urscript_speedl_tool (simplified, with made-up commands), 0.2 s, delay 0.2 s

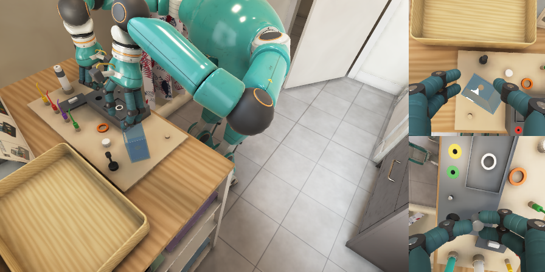R -326 497 640, 0 100 0, -42 0 -91, 6, tips 0 -13 129, 12 10 131, -12 9 131. L -192 416 413, -24 93 -28, -77 -1 63, 45, tips 0 32 146, 12 -30 147, -12 -30 147. Base. Camera 1451, 3 76 65, 100 -4 0

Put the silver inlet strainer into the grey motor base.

right: speedl(in_tool([0.115, 0.077, 0.037, 0.01, 0.00, -0.72]), a=5)
right: rq_move(255)
right: set_thumb([0.000, 0.000, 0.000])
right: set_index([0.000, 0.000, 0.000])
right: set_middle([0.000, 0.000, 0.000])
left: speedl(in_tool([0.000, 0.000, 0.000, 0.00, 0.00, 0.00]), a=5)
left: rq_move(164)
left: set_thumb([0.000, 0.000, 0.000])
left: set_index([0.000, 0.000, 0.000])
left: set_middle([0.000, 0.000, 0.000])
set_base([0.000, 0.000, 0.00])
